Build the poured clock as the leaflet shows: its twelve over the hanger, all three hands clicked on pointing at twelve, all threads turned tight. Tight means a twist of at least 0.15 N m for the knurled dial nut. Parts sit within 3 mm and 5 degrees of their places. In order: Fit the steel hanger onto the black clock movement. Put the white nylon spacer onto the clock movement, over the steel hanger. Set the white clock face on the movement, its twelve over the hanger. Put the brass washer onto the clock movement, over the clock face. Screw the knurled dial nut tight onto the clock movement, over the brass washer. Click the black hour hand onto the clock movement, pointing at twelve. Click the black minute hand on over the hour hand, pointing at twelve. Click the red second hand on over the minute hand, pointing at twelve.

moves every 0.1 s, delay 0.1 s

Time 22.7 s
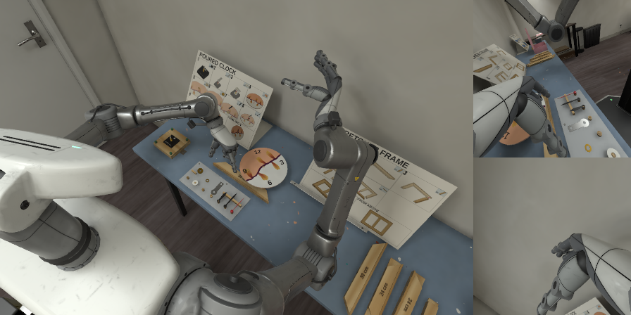C555 R543610395436483575576490564104t509490633i525612635m507613635r489613631e550695294 L485718395485596475418503557074t509510633i517388634m506453580r490457571e389668401

hold
L499499499
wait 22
L499504498t501497501i500506502
L499512496t501493501i500510502
L499524494501500501500t502490501i500512501
L499534492t502490500i500511500
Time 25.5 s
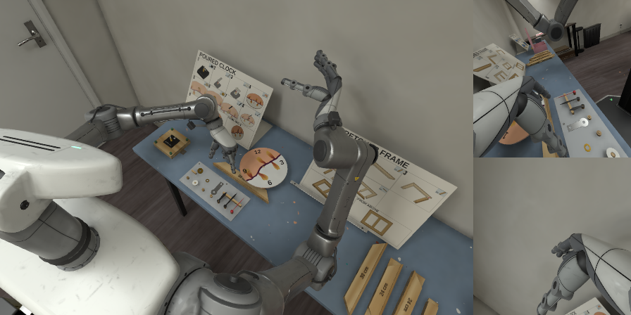C555 R543610395436483575576490564104t509490633i525612635m507613635r489613631e550695294 L485720394485596475418503557067t509507634i517393636m506453580r490457571e389669401

L499539491t502491500i500509498
L498538492501500501500t502491497i500509494
L499528494t502490494i499510491
L499517496t503490491i500509490
L499508497t502490491i500509494
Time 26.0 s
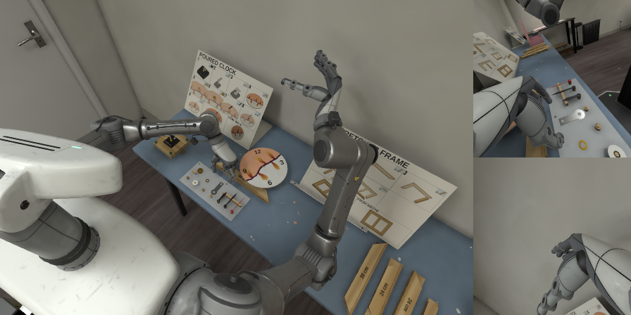C555 R543610395436483575576490564104t509490633i525612635m507613635r489613631e550695294 L485738391483595475418500557041t512490631i516412630m506453580r490457571e391677396

Lt502491494i501509497
Lt502491497i501510499
Li501505500
Lt501495500i501504500
Lt500496500i500502500
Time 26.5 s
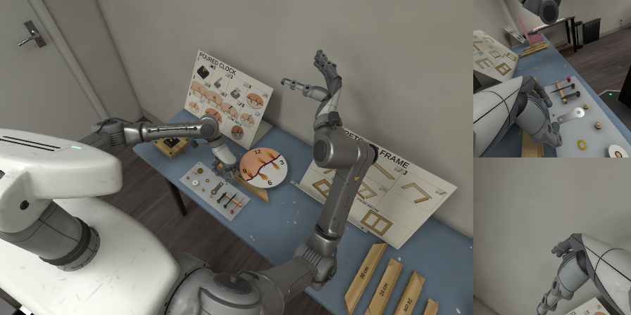C555 R543610395436483575576490564104t509490633i525612635m507613635r489613631e550695294 L484740390483596476418500557020t515476622i517426624m506453580r490457571e391678395

Lt499504500i500503500
L499500499t499500499i500505499m500500499r500499499
L497503496t501497500i500501500m500500501r500499500
L494508493i500502499m500499500
L492514490t501494499i501504498m500500497r500500498
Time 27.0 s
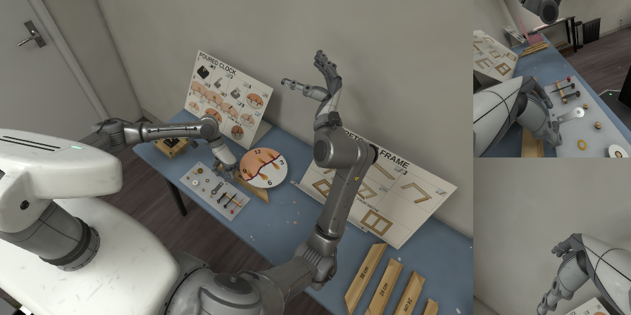C555 R543610395436483575576490564104t509490633i525612635m507613635r489613631e550695294 L484741390483596476418500557016t516474622i518430623m506453579r490456570e391679395

L492518489500500499500t500499500i500499500m500499500r500501501
L495516492m500500502
L497512496
Lm500500501
hold
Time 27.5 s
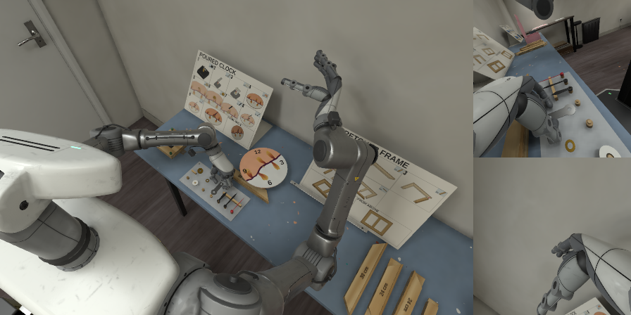C555 R543610395436483575576490564104t509490633i525612635m507613635r489613631e550695294 L482748386484596476418501557014t516471622i518429623m507453580r490457572e389683392

L499501500t500500501
hold
Lt500499501i500501501
Lt500496501i500504501
hold
L499502499t501495500i501505500
Lt501495500i501505500
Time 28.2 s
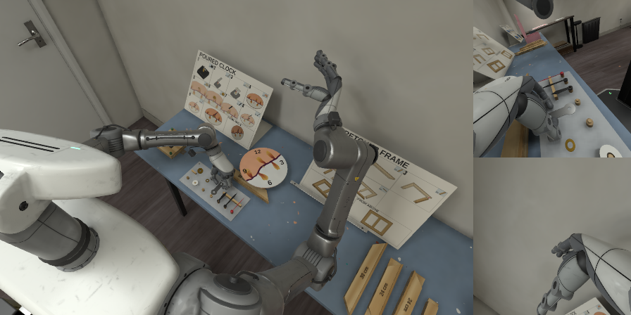C555 R543610395436483575576490564104t509490633i525612635m507613635r489613631e550695294 L482748387484596476418501557008t517467622i518432624m507453580r490457572e389683392

Lt501495500i500505500
Lt501496500i500504500
Lt500501500i499500500
Lt500497499i500503499m500500499r500499499
Lt501495498i501505497m500500496r500500497
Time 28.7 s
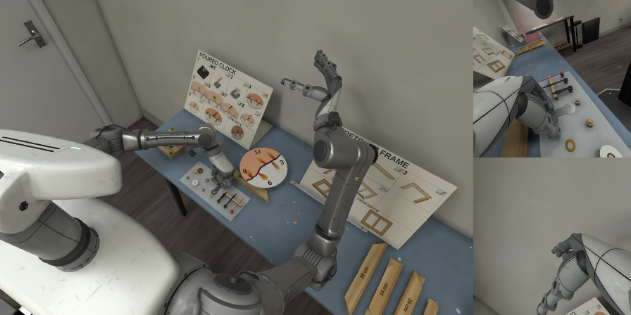C555 R543610395436483575576490564104t509490633i525612635m507613635r489613631e550695294 L482749386484596476418501557003t517464622i519435623m507453580r490457572e389683392

Lt500494499i501505498r500500497
Lt500494499m500500497r500500497
Lt500495499m500500497r500500497
hold
Lt500495499m500500497r500500497
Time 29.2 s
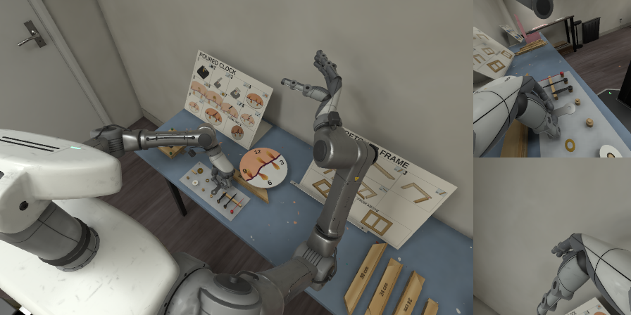C555 R543610395436483575576490564104t509490633i525612635m507613635r489613631e550695294 L482749386484596476418501557003t517463622i519435623m507453575r490457567e389683392

Lt500495499m500500497r500500497
L498502501500498500500
L498502502500497500500t500495499m500500497r500499497
L497502505500494501500
L497501507500492501500t500495499m500499497
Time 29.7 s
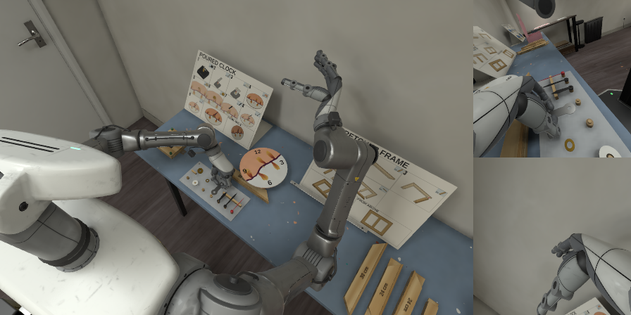C555 R543610395436483575576490564104t509490633i525612635m507613635r489613631e550695294 L482749387485596475417501555003t517463622i519435623m507453570r490456562e388683392

L497501507500493500500t500495499r499499499
L497501504500495500500
L497502502500497500500
Lt500495499m500499499r500498499
hold
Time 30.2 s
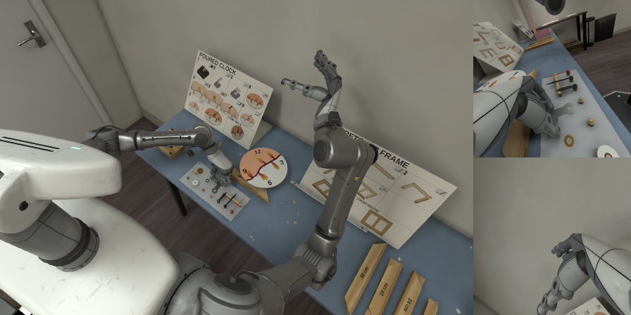C555 R543610395436483575576490564104t509490633i525612635m507613635r489613631e550695294 L481749389487596474412501547003t518463622i519435623m507452568r489455561e385684391

hold
L499499500
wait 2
L499500499
L499499499
Lt500496498
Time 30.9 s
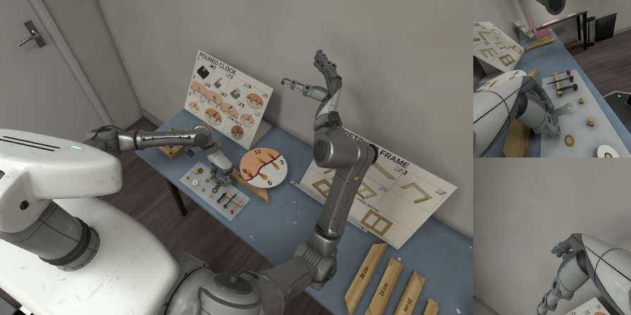C555 R543610395436483575576490564104t509490633i525612635m507613635r489613631e550695294 L481749389487596474412501547004t517463622i519435624m507451567r489453560e385684391

hold
hold
Lt500495498i501506498
Lt500497499i500503499
Lt500499500i500499500
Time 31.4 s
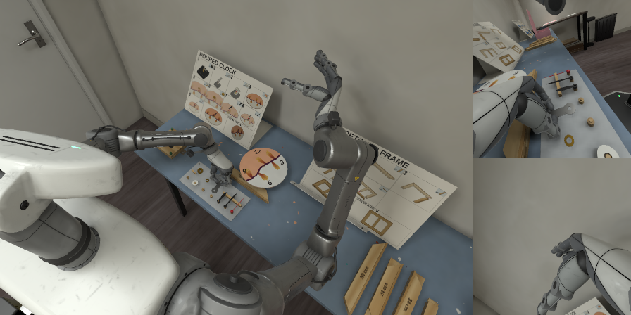C555 R543610395436483575576490564104t509490633i525612635m507613635r489613631e550695294 L481749389487596474412501547004t517463622i519435623m507451567r489453560e385684391

Lt500501500
Li500499500
Lt500503500i500498500m500500501r500501501
Lt499506500i499495500m500501506r500502505
Lt499506500i499494500m500502508r500503507
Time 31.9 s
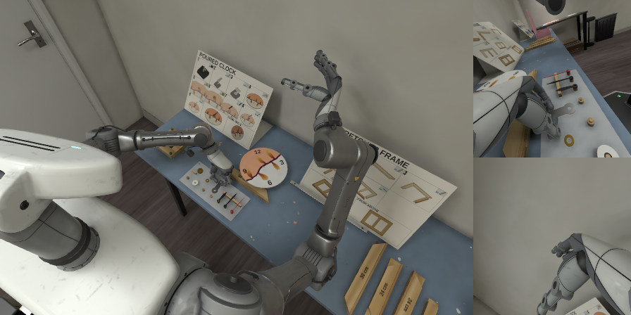C555 R543610395436483575576490564104t509490633i525612635m507613635r489613631e550695294 L481749389487596474412501547006t517464622i519434623m507451567r489453560e385684391

Lm500502508r500502507
Lm500500506r500501506
Lm500500504
Lm500500503
hold
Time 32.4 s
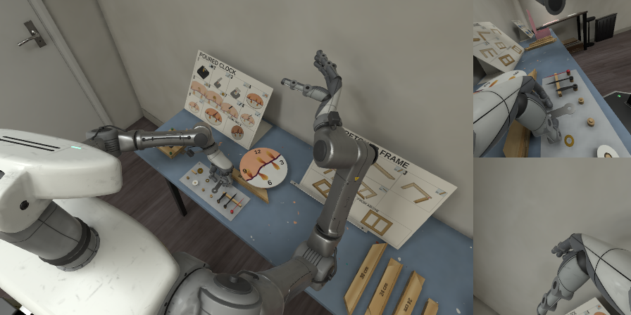C555 R543610395436483575576490564104t509490633i525612635m507613635r489613631e550695294 L481748389487596474412501547013t516470622i518428623m507453579r489456571e385684391

hold
L498494499
L497490497500501500500
L495493492500503500500
L493501487500505500500r500500501
L494508489500504500500
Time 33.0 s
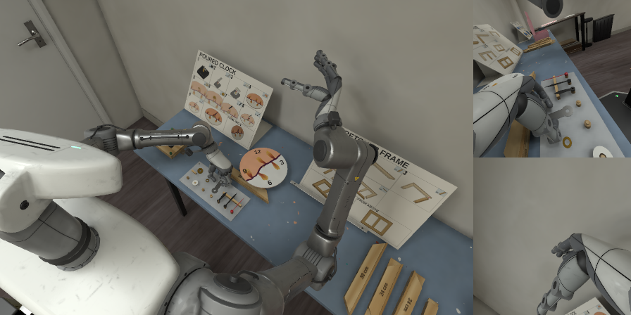C555 R543610395436483575576490564104t509490633i525612635m507613635r489613631e550695294 L480746387486596474413501549013t516470622i518428623m507453580r489456571e384683392

L497510495
L499507498
hold
hold
Li500500501
Lt500496501i500504501
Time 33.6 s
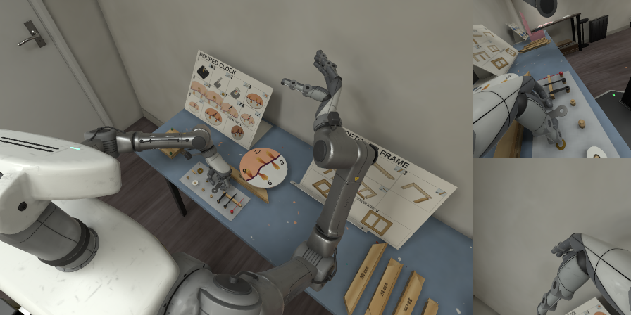C555 R543610395436483575576490564104t509490633i525612635m507613635r489613631e550695294 L479749385486596475414501552013t516470621i518429623m507453580r489456572e384684391

hold
L499502499i500504501
Lt500496501i500504501
Lt500496501i500504501
Lt501496500i501505500
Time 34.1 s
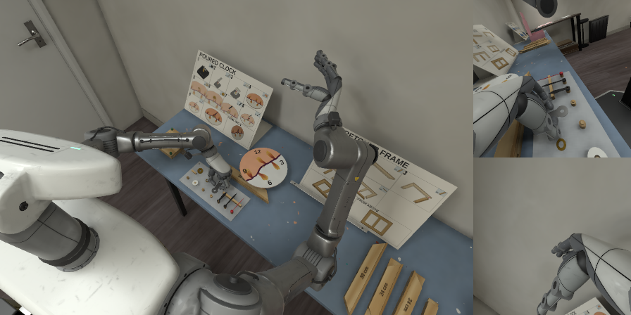C555 R543610395436483575576490564104t509490633i525612635m507613635r489613631e550695294 L479749385486596475414501552006t517465622i518434623m507453580r489456572e384684391

Lt501496500i501505500
Lt500499500i500501500
Lt500497499i500503499m500500499r500500499
Lt501494498i501505497m500500496r500500497
hold
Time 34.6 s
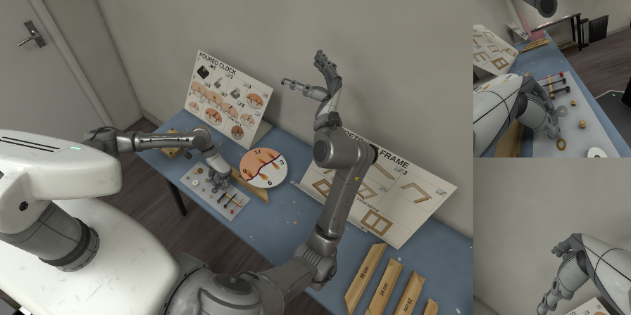C555 R543610395436483575576490564104t509490633i525612635m507613635r489613631e550695294 L479749385486596475414501552003t517464622i519436623m507453579r489456571e384684391

Lm500500497r500500497
Lm500500497r500500497
hold
Li500506498m500500497r500500497
Lm500500497r500499497
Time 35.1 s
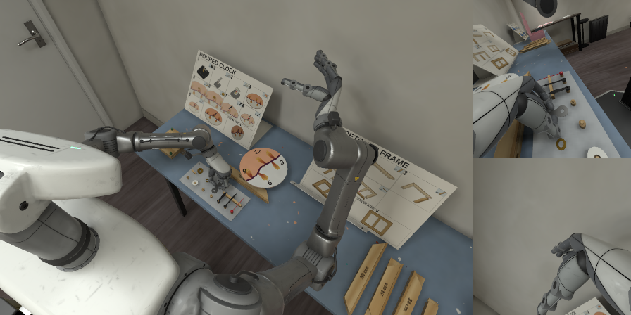C555 R543610395436483575576490564104t509490633i525612635m507613635r489613631e550695294 L479749385486596475414501552003t517463622i519435623m507453574r489456566e384684391

L499499499
L499496500m500500497r500499497
L498492500
L494484505t501496499i501504499m500499498r500499498
L490477510t500497499i500503499m500499501r500499500
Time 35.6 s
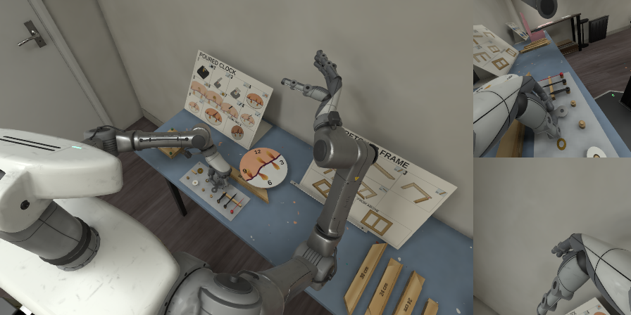C555 R543610395436483575576490564104t509490633i525612635m507613635r489613631e550695294 L479747386485596475414501552003t517463622i519436624m507453569r489455562e383684391

L485471518m500499502r500500502
L480470523m500500503r500501503
L474474531499501500500
L470482536t501496499i501504498
L467489541500502501500i501505498m500500499r500499499
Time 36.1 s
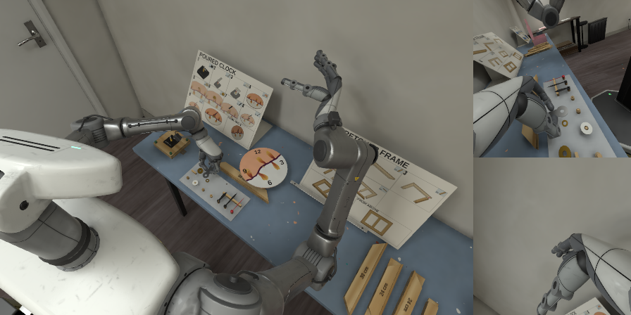C555 R543610395436483575576490564104t509490633i525612635m507613635r489613631e550695294 L469734398486596475415501552003t517463622i518436624m507452572r489455564e376676396

L465495542500502501500t501495499r500499498
L465498543500503501500t501494498i501506497m500499498r500499498
L464499543m500499498r500499498
L465499543500502500500t501495498i501505497
L465498543500502500500i501504498
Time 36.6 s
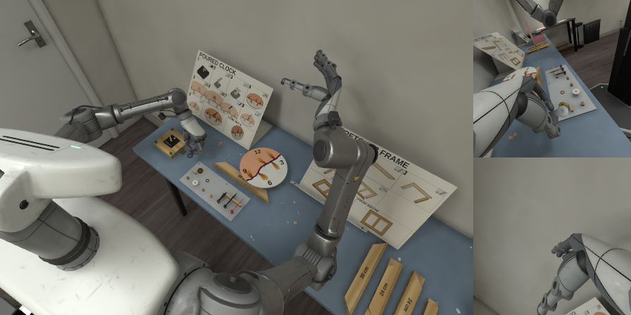C555 R543610395436483575576490564104t509490633i525612635m507613635r489613631e550695294 L451732420485596475416501555004t517463622i519436624m507451570r489454562e371669399

L465498543500503501500i501505498
L465498542501503501500t501494498i501506498m500500499e518485511
L468498540501502501500r500500499
L471498535501502501500
L479499524m500500499
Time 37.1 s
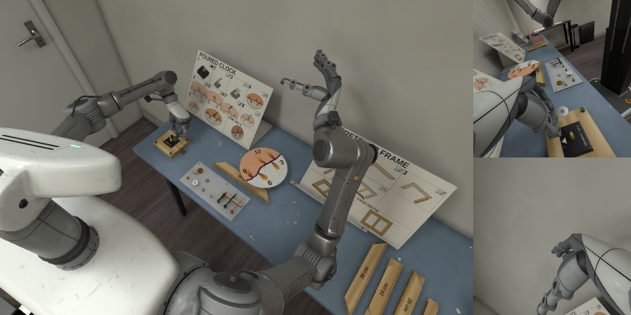C555 R542610395436483575576490564104t509490633i525612635m507613635r489613631e550695294 L434731443484596475418502558004t517463622i519436624m507451568r489453561e375662403

L487499515
L494499506501501501500
Lt501495499
Lt501497499i500503498m500500502r500501501
L500498498m500501503r500501503
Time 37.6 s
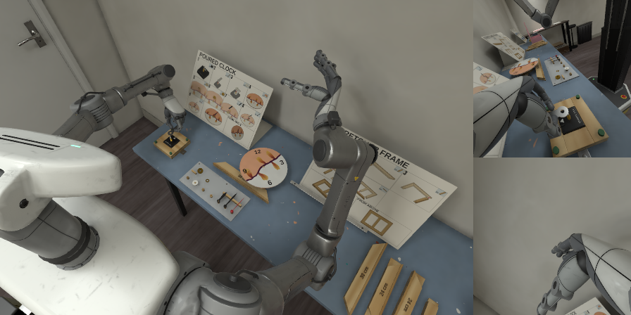C555 R542610395436483575576490564104t509490633i525612635m507613635r489613631e550695294 L429731449484596476419501559004t517463622i519436624m507451568r489454560e381660405

Lm500501504
Lm500501503r500501503
hold
L501498497
hold
